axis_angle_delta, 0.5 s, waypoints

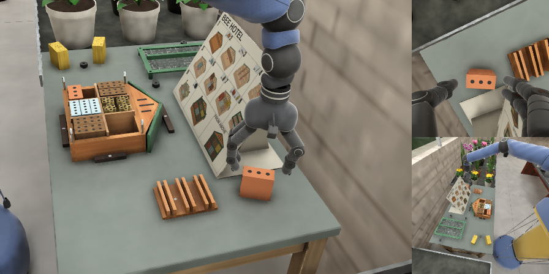R 793 -784 101, 0 1 -100, -81 58 0, 94, tips 0 -59 177, 15 57 178, -15 57 178. Base. Camera 281 -1409 754, 40 69 -60, 89 -45 7

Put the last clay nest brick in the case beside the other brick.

position: 0.0 0.3 -2.4; rotation: -0.80 -0.04 -0.60 0.8; gripper: 8.1; thumb: 0.0 0.7 0.0; index: 0.0 -0.8 0.0; middle: 0.0 -0.8 0.0
base: 0.0 0.0 0.0
